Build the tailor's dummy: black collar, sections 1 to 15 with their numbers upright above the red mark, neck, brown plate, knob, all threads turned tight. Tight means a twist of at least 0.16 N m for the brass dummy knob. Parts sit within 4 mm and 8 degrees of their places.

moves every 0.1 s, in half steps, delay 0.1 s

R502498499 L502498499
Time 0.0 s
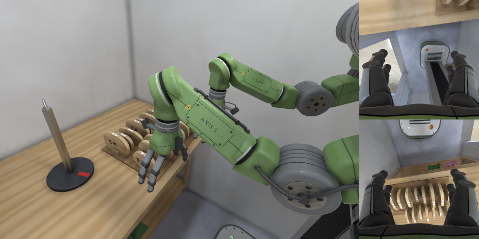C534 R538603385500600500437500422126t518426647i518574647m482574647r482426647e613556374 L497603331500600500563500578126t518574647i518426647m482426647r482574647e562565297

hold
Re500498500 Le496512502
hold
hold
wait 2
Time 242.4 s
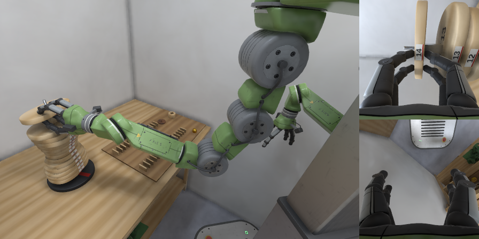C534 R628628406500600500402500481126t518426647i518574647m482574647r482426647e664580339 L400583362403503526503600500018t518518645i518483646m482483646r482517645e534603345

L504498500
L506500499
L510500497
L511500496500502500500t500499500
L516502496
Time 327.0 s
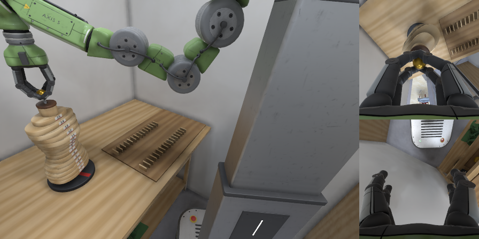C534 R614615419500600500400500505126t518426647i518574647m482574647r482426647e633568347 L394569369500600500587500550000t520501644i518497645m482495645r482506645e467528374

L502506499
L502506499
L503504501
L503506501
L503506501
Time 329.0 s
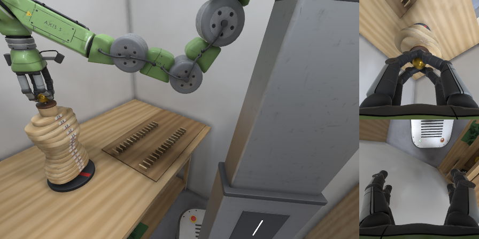C534 R614615420500600500400500505126t518426647i518574647m482574647r482426647e633568347 L394571370500600501503501400000t521500644i518495646m482498644r482505645e467532374

L502500499500610500500e498502501
L502500499500608500500e499502503
L502500499500608500500e499502503
L502500499501610502500e501502502
L502500499501610502500e501502502
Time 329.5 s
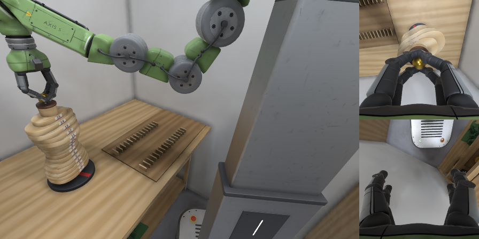C534 R614615420500600500400500505126t518426647i518574647m482574647r482426647e633568347 L394571370501600500422501437000t521500644i518495646m482497644r482504645e467532374

L502500499500610500500e499502503
L502500499500610500500e499500503
L502500499501610502500e500504500
L502500499501610502500e498506501
L500500500500608500500
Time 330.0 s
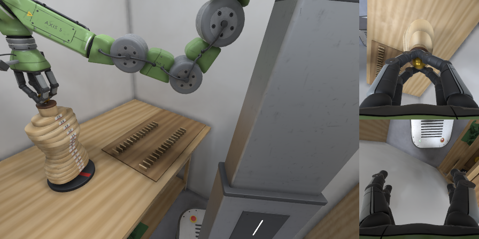C534 R614615419500600500400500505126t518426647i518574647m482574647r482426647e633568347 L394572369500600500406500534000t521500644i518495646m482497644r482504645e467533375

L500500500500600500500
L500500500500564500500
L500500500500524500500
hold
hold
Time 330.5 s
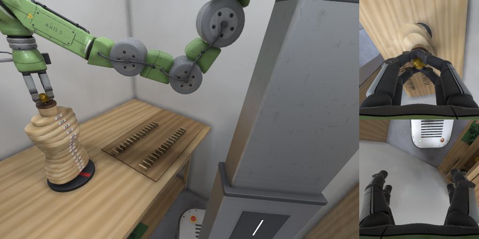C534 R614615420500600500400500505126t518426647i518574647m482574647r482426647e633568347 L394572370500600499433501575000t521500643i518494646m482497644r482504645e466535375

L502498499500500500500
hold
Li500528483
hold
L502498499500500500500
hold
Lt498487492r500477485
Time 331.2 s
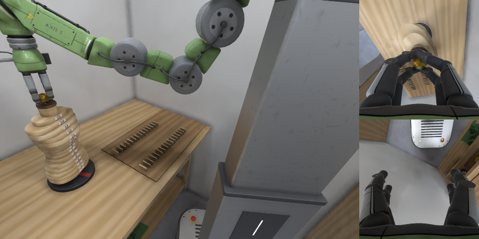C534 R614615420500600500400500505126t518426647i518574647m482574647r482426647e633568347 L394572370500600499434501575000t521500643i518493647m482498644r482504645e466535375

Li500528482m500521487
L502496499t499489492i500527483m500520487r500478486
L502498499t498493494i500522486m500515490r500483489
Lt498504499i500507494m500501497r500497496
Lt498517502i500490500m500486502r500513501
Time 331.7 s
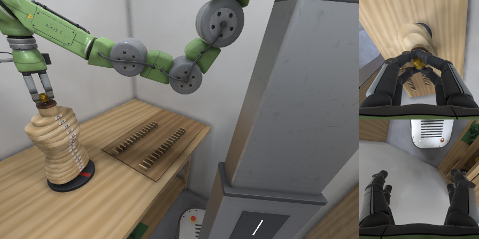C534 R614615420500600500400500505126t518426647i518574647m482574647r482426647e633568347 L394572369500600499434501575000t521501642i518494645m482497643r482505644e466535375

Lt498520503i500484502m500481503r500517502
Lt499518503i500483503m500480504r500518503
Lt499507501i500490502m500488502r500510502
L503500501501470502500t499500501i500498501m500498501r500502501
L502500499501428502500i500502500m500503500r500497500
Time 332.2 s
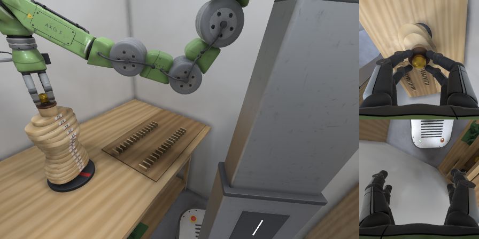C534 R614615419500600500400500505126t518426647i518574647m482574647r482426647e633568347 L394572369500600499427501569028t519522646i518478648m482477647r482523647e467535375

L502500499502404499500t500497501m500504500
L502500499500396500500i500503499m500503500r500497500
L502498499500394500500m500502500
L503498501500396500500t500499500e502486499
L503496501500396500500i500501500m500501500r500499500e500498500
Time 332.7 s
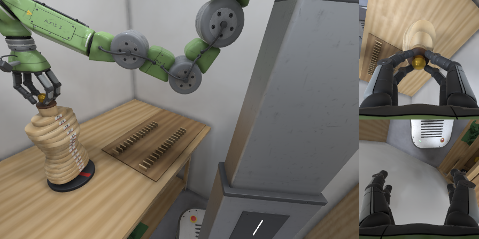C534 R614615419500600500400500505126t518426647i518574647m482574647r482426647e633568347 L394572369501600500402501481021t519519647i518481647m482481646r482519647e468529374

L503498501500396500500t500499500i500501500m500501500r500499500e498502501
L503498501498396501500e498500501
L503498501500396500500t500499500i500501500m500501500r500499500e500500500
L503498501500396500500r500499500e497500499
L502498499500394500500e497500499
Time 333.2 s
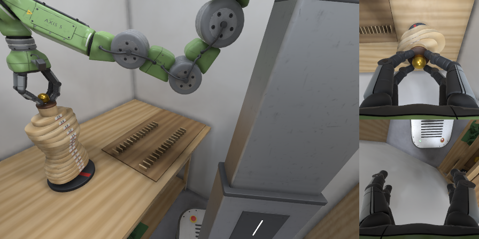C534 R614615419500600500400500505126t518426647i518574647m482574647r482426647e633568347 L394572369501600500461501408019t519517646i518482647m482482646r482518646e468529374

L502500499500394500500e500500500
L502500499500396500500e500500500
L503498501500396500500e500500500
L503498501500396500500e500502500
L503498501500396500500e500500500
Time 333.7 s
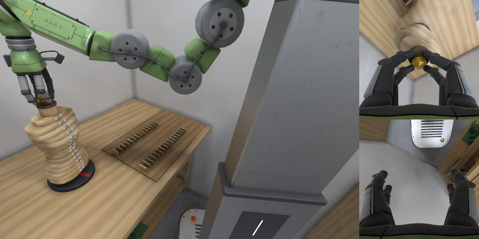C534 R614615419500600500400500505126t518426647i518574647m482574647r482426647e633568347 L394572369500600501555500417018t519517646i518483647m482483646r482517646e468529374

L503498501500394500500e500500500
L503498501500394500500e500502500
L502498499500396500500e500502500
L502498499500396500500e500500500
L504498500500394500500e500500500
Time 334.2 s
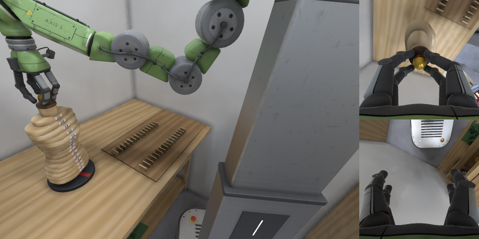C534 R614615419500600500400500505126t518426647i518574647m482574647r482426647e633568347 L394572369500600501600500500018t519517646i518483647m482483646r482517646e468529374

L504498500500394500500e501502502
L503498501498396501500e498502501
L503498501498396501500e498500501
L503498501500396500500e498498501
L502498499500396500500e497498499
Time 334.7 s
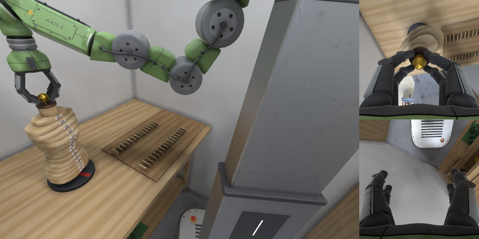C534 R614615419500600500400500505126t518426647i518574647m482574647r482426647e633568347 L394572369500600500547500588018t519517646i518483647m482483646r482517646e468529375

L502498499500396500500e498500501
L503498501500394500500
L503498501498396501500e501494502
L503498501498424501500
L503500501500464500500
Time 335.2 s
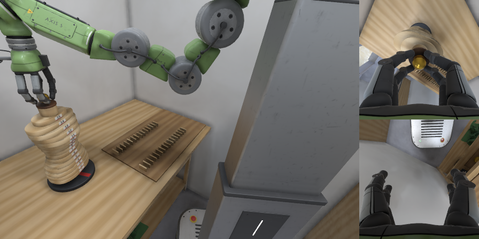C534 R614615419500600500400500505126t518426647i518574647m482574647r482426647e633568347 L394572369500600499469501595018t519517646i518483647m482483646r482517646e468528375

hold
hold
Lt500497500i500504500m500503500r500497500
Lt500495500i500505500m500505500r500495500
Li500505500
Lt500495500i500505500m500505500r500495500
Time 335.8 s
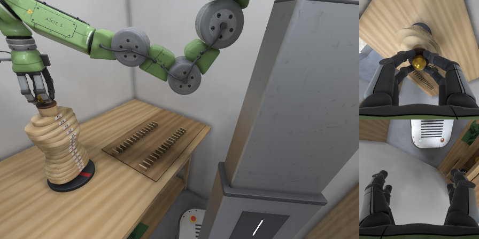C534 R614615419500600500400500505126t518426647i518574647m482574647r482426647e633568347 L394572369500600499465501594011t519513646i518486647m482486646r482514647e468528375

Lt500495500i500505500m500505500r500495500
Lt500495500i500505500m500505500r500495500
Lt500499499i500502499m500502499r500498499
Lt500492496i500513494m500513494r500487494
Lt500485492i500523487m500523487r500477487
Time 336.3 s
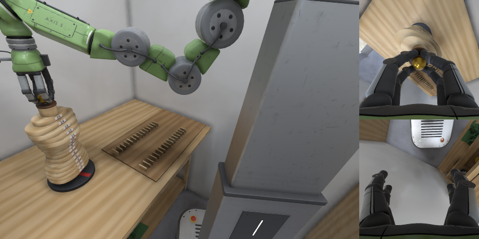C534 R614615419500600500400500505126t518426647i518574647m482574647r482426647e633568347 L394572369500600499465501594000t519507645i518492646m482490646r482510646e468528375

Lt500481489i500528483m500528483r500471483
L503496501501510502500t499485492i500525485m500527485r500472484
L503494501501548502500t499486492
L501494502500586500500t499488494i500522488m500522488r500476487
L501494502500602500500t499490495i500520490m500519490r500478489
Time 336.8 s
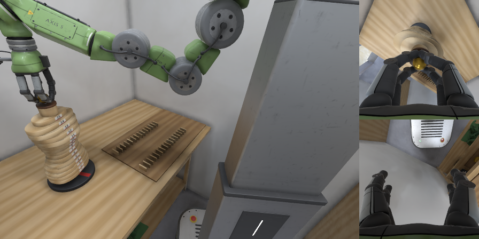C534 R614615419500600500400500505126t518426647i518574647m482574647r482426647e633568347 L394572369500600500498500600000t519504644i518494645m482493645r482509646e468530375

L503494501501604502500t499488494i500522488m500522488r500476487
L503494501501606502500t499486492i500525485m500525485r500473484
L503494501500606500500e497504499
L503494501500604500500
L503494501500604500500m500524486r500473485e497498499
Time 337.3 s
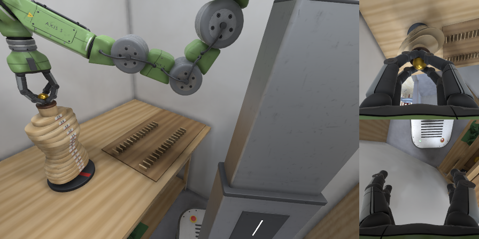C534 R614615419500600500400500505126t518426647i518574647m482574647r482426647e633568347 L394572369500600500582500557000t519504644i518493645m482494645r482506644e468533374

L504494503500606500500t499486492i500526485m500524486
L505494502500606500500e496498502
L504494500500604500500e497494499
L504494500500604500500e497496499
L506494499500604500500e496496500
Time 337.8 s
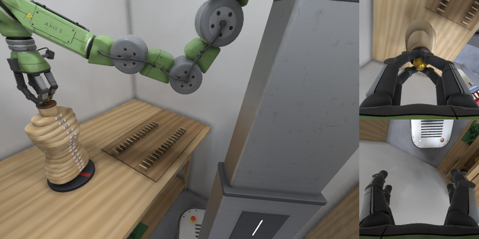C534 R614615420500600500400500505126t518426647i518574647m482574647r482426647e633568346 L393572370500600500593500463000t520504644i518493645m482495645r482506644e467533374

L505494497500606500500e496496500
L505494497500606500500e496494500
L505492497500604500500e496496500
L503492496500604500500e494498501
L503492496500606500500e496496500
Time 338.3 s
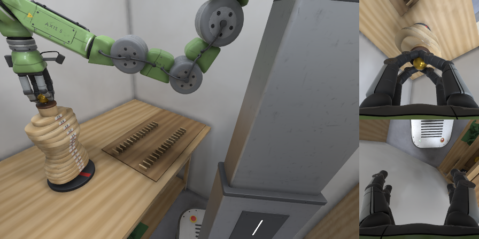C534 R614615420500600500400500505126t518426647i518574647m482574647r482426647e633568347 L394572370500600500521500402000t520504644i518493645m482495645r482506644e467533374

L503492496500606500500r500476486e496494500
L502492495500604500500e496494500
L500492496500604500500e496496500
L500492496500604500500e496494500
L501492497501604502500e496496502
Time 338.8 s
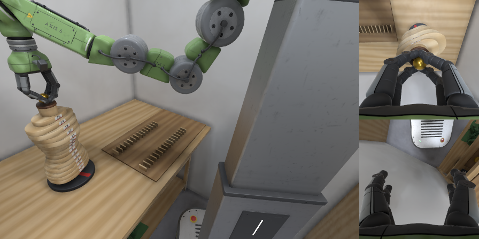C534 R614615420500600500400500505126t518426647i518574647m482574647r482426647e633568347 L394572370501600500430501428000t520503644i518493645m482494645r482506644e467533374

L498492496501606502500e498496501
L499492498501606502500e496496502
L499492498500604500500e496496502
L499492498500604500500r500476486e496496502
L499490498501606502500e498500501
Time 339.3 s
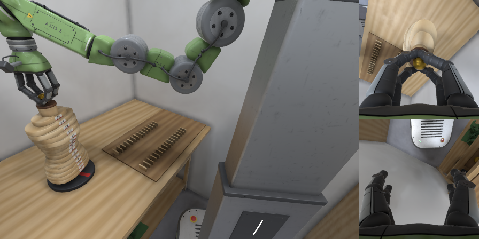C534 R614615420500600500400500505126t518426647i518574647m482574647r482426647e633568347 L394572369501600500404501528000t520503644i518493646m482494645r482506644e467533374

L499490498501606502500
L498490501501594502500i500527484
L498490501501556502500
L498490501501520502500
hold
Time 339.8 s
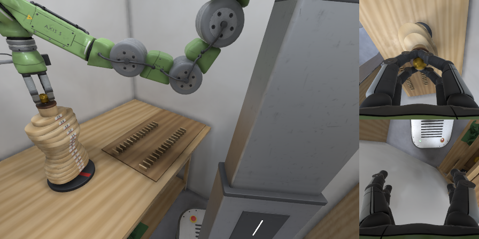C534 R614615419500600500400500505126t518426647i518574647m482574647r482426647e633568347 L394572369501600500433501574000t520503644i518493645m482494645r482506645e466535374

hold
L503498501500500500500
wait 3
L503498501500500500500
hold
hold
Li500526485
Lt499487492i500525485m500523486r500477486
Lt499492494i500520488m500518489r500482489
Lt499503499i500505496m500504496r500496497
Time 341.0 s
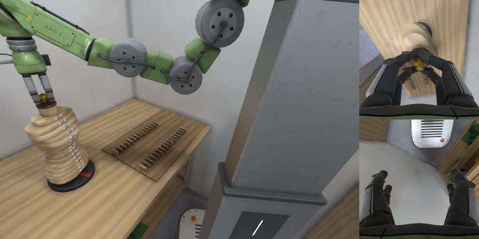C534 R614615419500600500400500505126t518426647i518574647m482574647r482426647e633568347 L394573369501600500434501575000t520503644i518493645m482494645r482506645e466535374

Lt499514502i500490501m500490501r500510501
Lt499515503i500486502m500486502r500513502
Lt499515504i500487503m500486503r500513503
L501498502500498500500t499507502i500494502m500493502r500510503
L500496500498466501500t499501500i500499500m500499500r500503500
